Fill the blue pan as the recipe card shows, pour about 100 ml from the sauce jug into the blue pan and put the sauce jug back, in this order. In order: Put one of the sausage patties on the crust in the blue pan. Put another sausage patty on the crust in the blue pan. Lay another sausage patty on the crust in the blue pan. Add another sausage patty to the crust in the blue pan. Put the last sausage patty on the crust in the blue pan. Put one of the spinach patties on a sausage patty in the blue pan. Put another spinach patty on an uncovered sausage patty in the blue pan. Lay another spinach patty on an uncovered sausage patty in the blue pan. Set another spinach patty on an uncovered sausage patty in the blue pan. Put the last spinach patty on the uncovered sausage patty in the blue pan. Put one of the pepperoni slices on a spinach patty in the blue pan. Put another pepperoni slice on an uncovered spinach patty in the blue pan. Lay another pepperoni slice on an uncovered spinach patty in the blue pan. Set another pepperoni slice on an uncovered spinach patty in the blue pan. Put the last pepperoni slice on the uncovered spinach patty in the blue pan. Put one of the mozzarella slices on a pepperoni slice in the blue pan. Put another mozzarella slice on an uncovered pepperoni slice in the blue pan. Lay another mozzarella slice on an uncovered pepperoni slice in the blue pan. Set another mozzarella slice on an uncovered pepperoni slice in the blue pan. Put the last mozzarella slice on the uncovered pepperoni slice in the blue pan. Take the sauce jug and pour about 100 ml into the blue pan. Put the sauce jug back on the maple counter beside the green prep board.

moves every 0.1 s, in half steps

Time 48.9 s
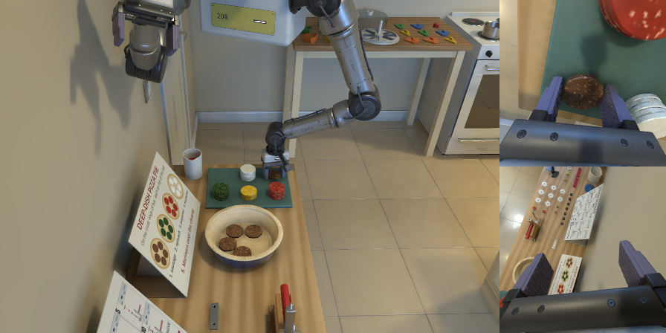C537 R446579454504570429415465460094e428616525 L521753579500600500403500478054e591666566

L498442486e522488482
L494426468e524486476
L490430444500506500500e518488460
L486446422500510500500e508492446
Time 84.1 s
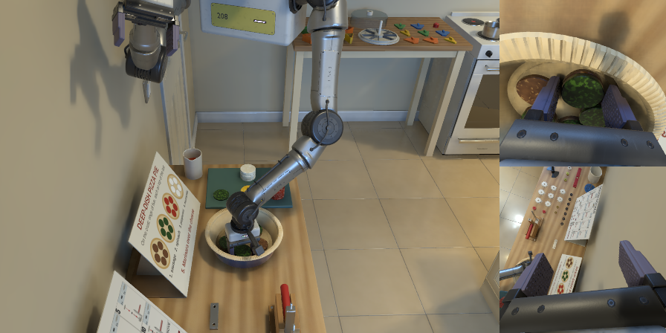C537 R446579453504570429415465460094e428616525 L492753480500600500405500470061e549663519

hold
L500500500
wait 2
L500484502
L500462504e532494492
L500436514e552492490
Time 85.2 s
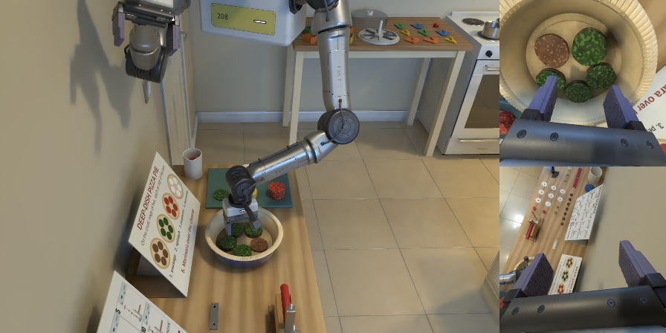C537 R446579453504570429415465460094e428616525 L489737493500600500404500471069e561664521

L466498606500504500500
L466500606500504500500e492520540
L468500606502504500500e488518538
L468500606502504500500
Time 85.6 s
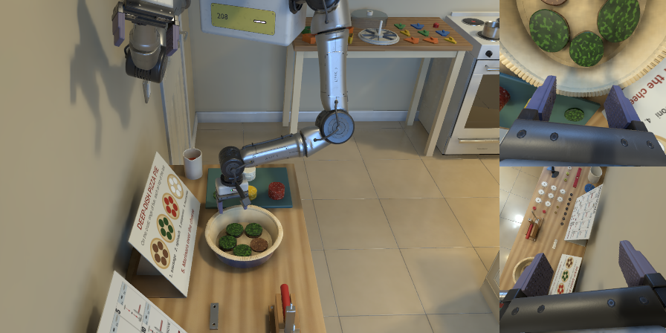C537 R446579453504570429415465460094e428616525 L483736515500600500403500474069e560668530

L466502604500504500500
L466508604500504500500
L468516600500504500500
L474528590
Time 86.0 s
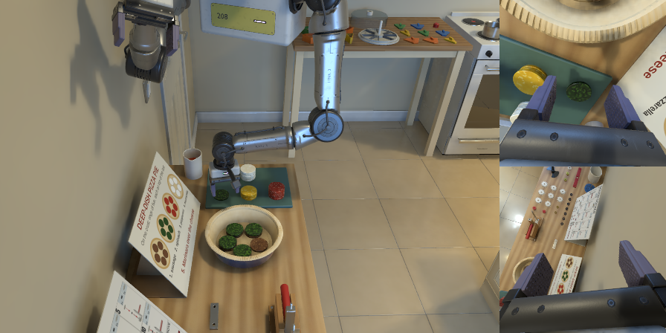C537 R446579453504570429415465460094e428616525 L476738537500600500403500477069e555672541

L478536574500502500500e472510538
L484530552
L490520530
L496510514
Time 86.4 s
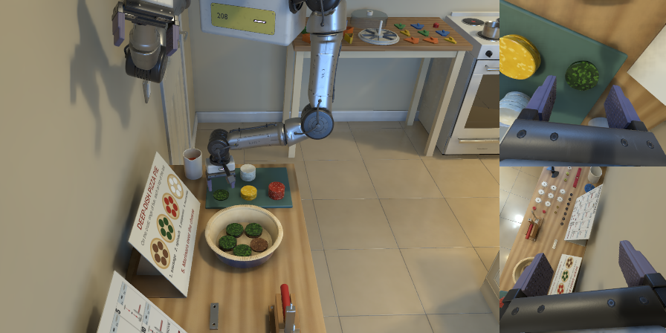C537 R446579453504570429415465460094e428616525 L472744549500600500402500478069e550674547

L500504504
L500500500
hold
L500502500500500500497
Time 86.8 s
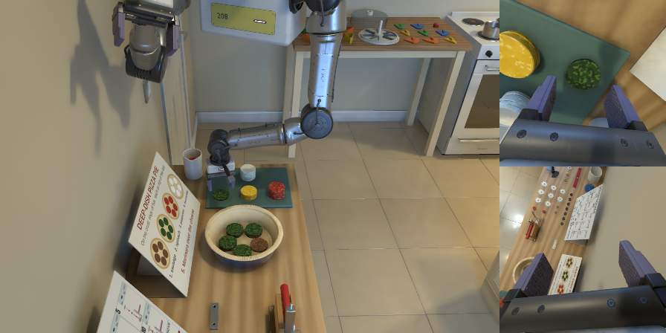C537 R446579454504570429415465460094e428616525 L472745550500600500402500478069e550674548

L500516498500500500496
L500530498
L500540500
L500540500
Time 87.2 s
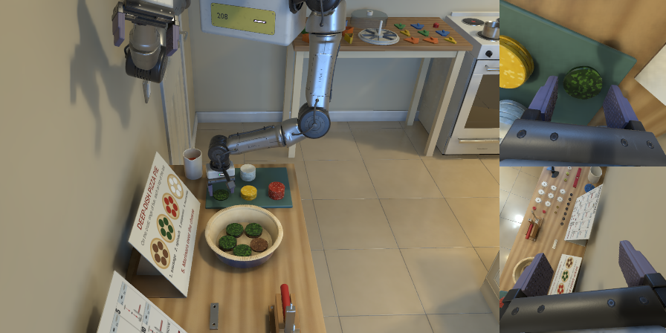C537 R446579453504570429415465460094e428616525 L472752550500600500402500478065e548674549

L500532500500500500497
L500520500
L500510500500500500497
hold
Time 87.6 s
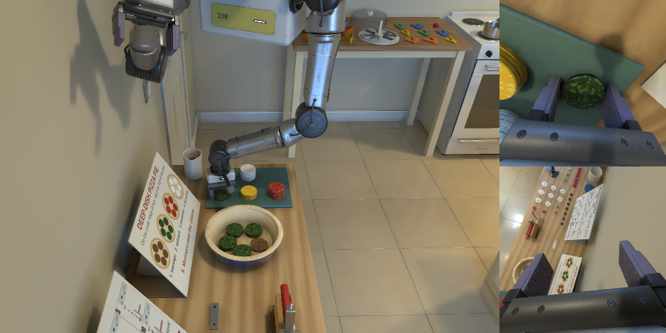C537 R446579453504570429415465460094e428616525 L472755550500600500402500478059e546674550

L500500498500500500497
hold
L502500500500500500497
hold
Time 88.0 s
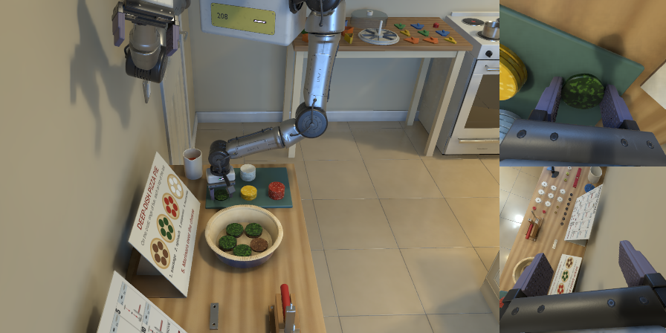C537 R446579453504570429415465460094e428616525 L472755550500600500402500478055e546674550

hold
L500500500
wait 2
L500484500
L500464498e516498488
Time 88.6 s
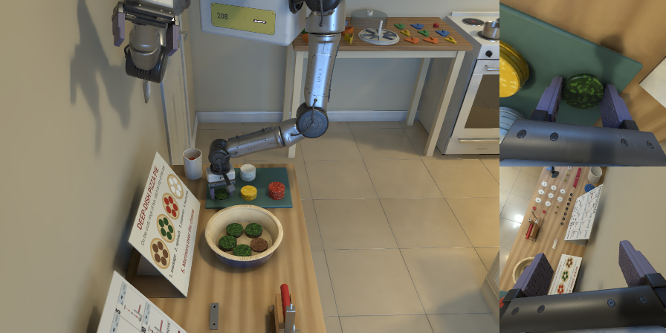C537 R446579454504570429415465460094e428616525 L472753550500600500402500478054e547674550

L506440488e530496478
L514426472e538494470
L528430450500506500500
L538446430500514500500
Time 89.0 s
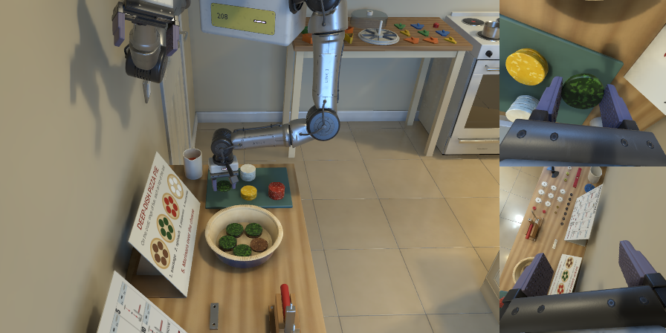C537 R446579454504570429415465460094e428616525 L476739542500600500402500481054e554673544

L546470414500522500500
L550490408500526500500
L550500408500528500500
L550500408500528500500e538466436
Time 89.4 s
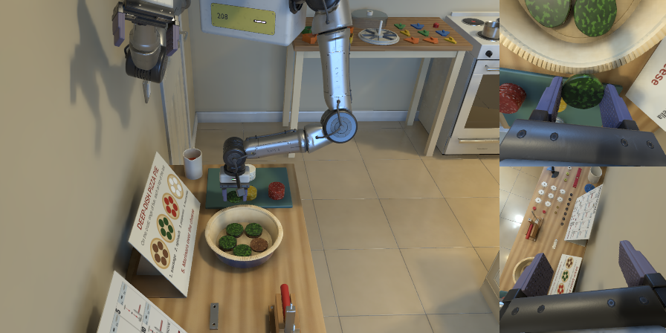C537 R446579454504570429415465460094e428616525 L486736523500600500400500500054e564668531

L550500406500528500500
L552500406500528498500
L550500410500528498500
L550500410500528500500
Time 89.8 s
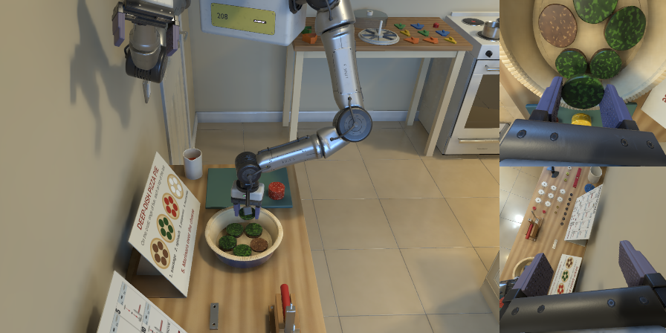C537 R446579454504570429415465460094e428616525 L497736503500600500402500521054e571661519

L544502418500524500500
L538506430500520500500
L526510452500514500500
L518510470500508500500
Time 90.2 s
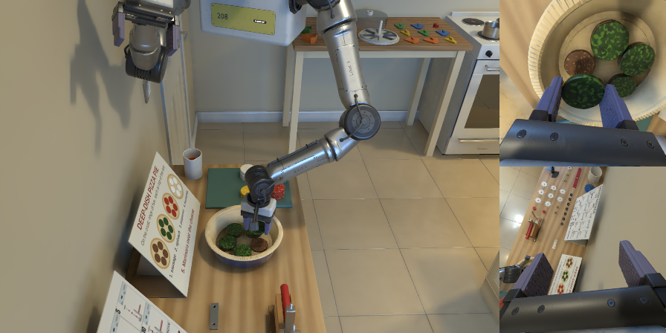C537 R446579453504570429415465460094e428616525 L504738490500600500406500534054e574656513

L508506488
L502502496
hold
hold
L500514500
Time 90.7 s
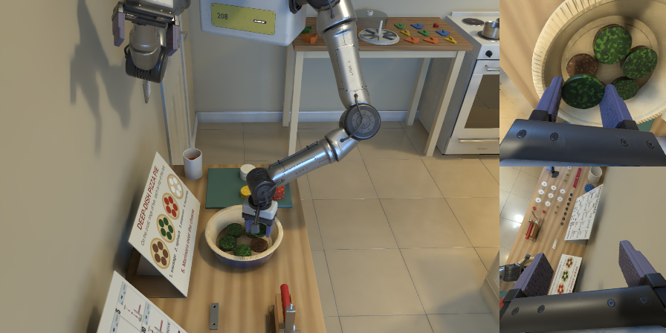C537 R446579453504570429415465460094e428616525 L505738489500600500406500534054e574655513

L500532502
L500546504
L500550504e476512506
L500544502
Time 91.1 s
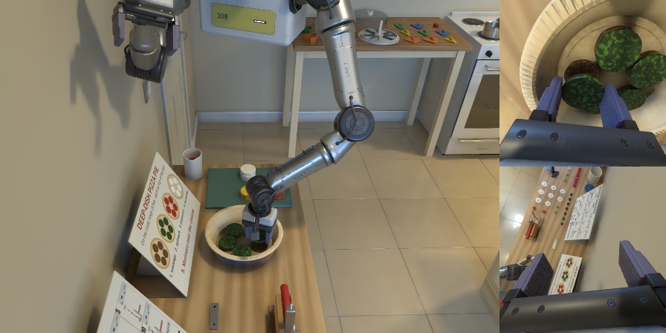C537 R446579454504570429415465460094e428616525 L505747489500600500406500534054e570658515

L500534500
L500524500
L500516500500502500507
L500508500
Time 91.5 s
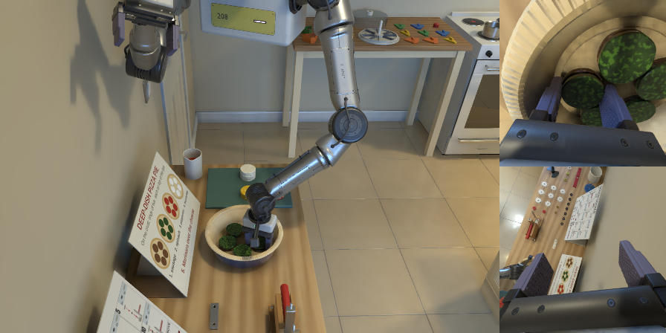C537 R446579453504570429415465460094e428616525 L505753489500600500406500535054e566659516

L500502500500500500500
hold
hold
hold
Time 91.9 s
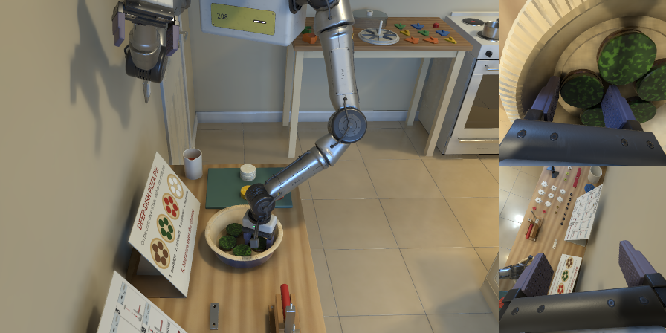C537 R446579453504570429415465460094e428616525 L505753489500600500406500535061e566660516

hold
hold
L500486500
L498468500
L494442504
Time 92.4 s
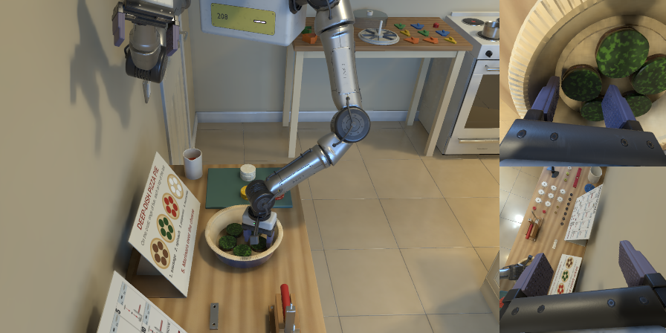C537 R446579453504570429415465460094e428616525 L505748490500600500406500535061e568659515

L488426514500498500508
L498436542500490500500
L512458572500480500500
L526482594500476500500e548506536
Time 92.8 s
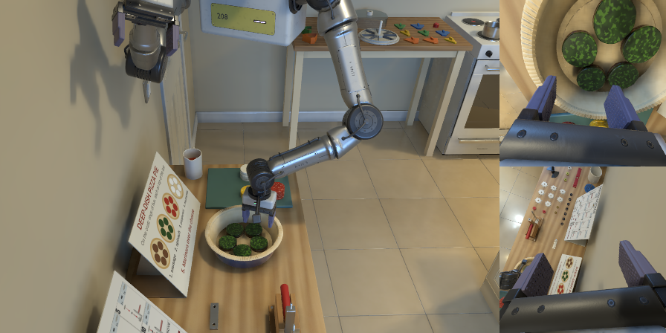C537 R446579454504570429415466460094e428616525 L505736500500600500403500526069e577657516

L530496598500474500500e546508544
L530502598500474500500e542510550
L530502600502474500500
L530500598502474500500
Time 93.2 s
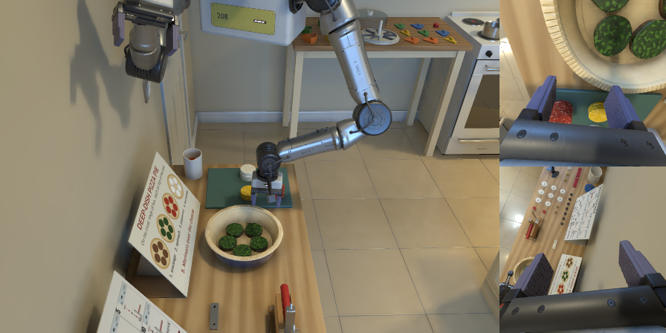C537 R446579454504570429415466460094e428616525 L512736521500600500400500507069e586659527

L530500598500474500500
L530502598500474500500
L530502596500476500500e532504556
L528500584500478500500
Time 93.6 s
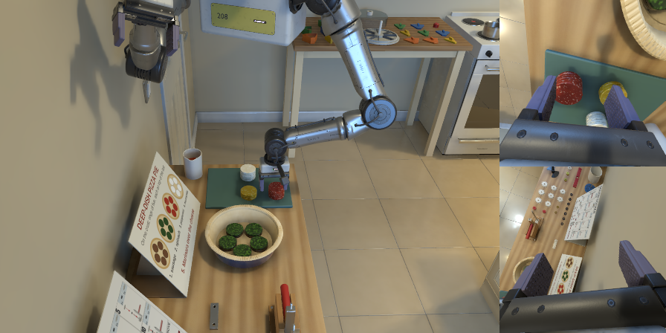C537 R446579454504570429415466460094e428616525 L518736542500600500401500488069e594660540

L522500570500480500500
L516502550500484500500
L508502530500490500500
L504500514
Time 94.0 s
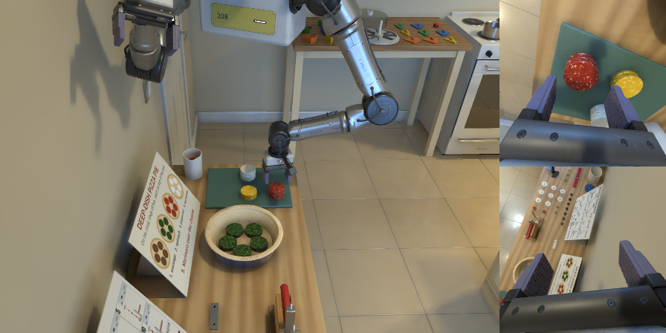C537 R446579454504570429415465460094e428616525 L522737551500600500402500478069e598661548

L500500504
hold
hold
L502516500
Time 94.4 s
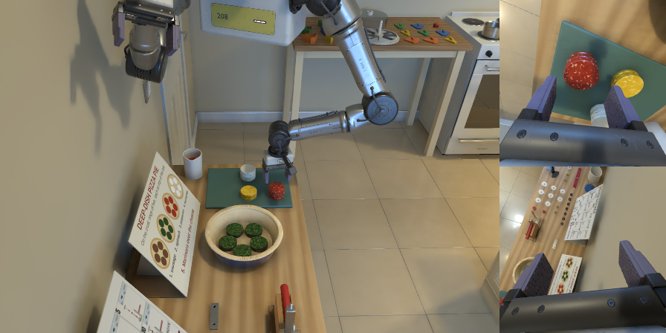C537 R446579453504570429415465460094e428616525 L522737551500600500402500478069e598661548

L502532500
L502542500
L502542500
L502532500
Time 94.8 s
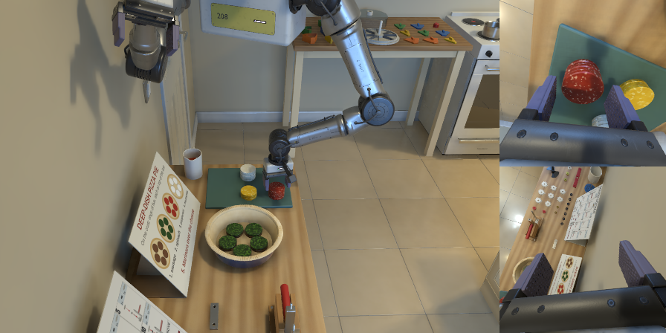C537 R446579453504570429415465460094e428616525 L522745551500600500402500478069e595662549

L500518500e492504496
L500508500
hold
hold
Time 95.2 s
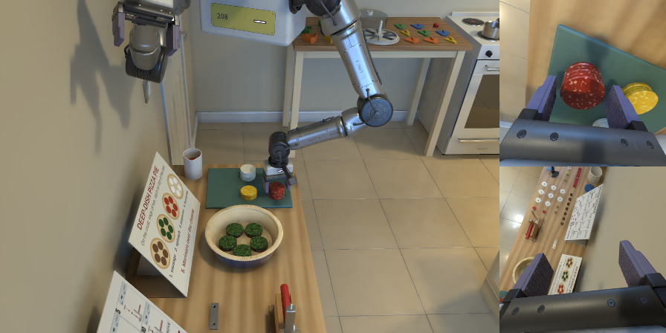C537 R446579454504570429415465460094e428616525 L522747551500600500402500478069e594663549

L500500500500500500485
hold
hold
hold
hold
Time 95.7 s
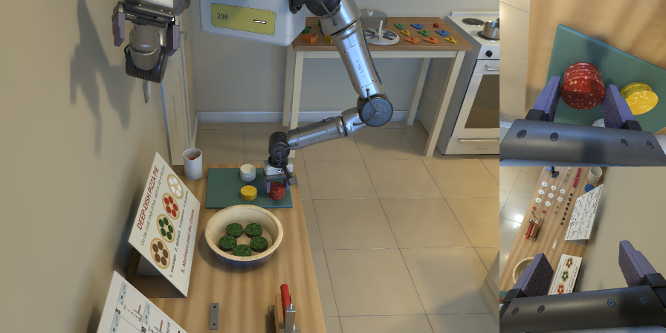C537 R446579453504570429415465460094e428616525 L522747551500600500402500478057e594663549

hold
L500500500500500500493
hold
hold
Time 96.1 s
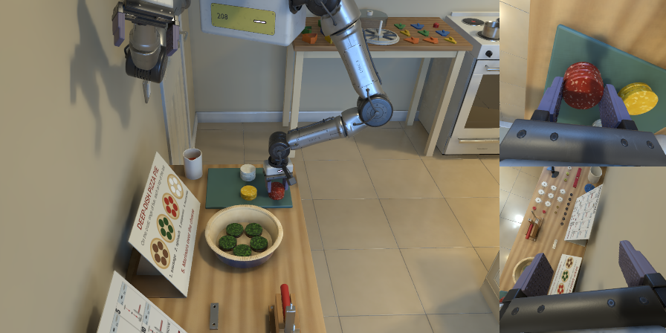C537 R446579453504570429415465460094e428616525 L522747551500600500402500478051e594663549

hold
hold
L498484498500500500497
L496468492
L488452470500506500500
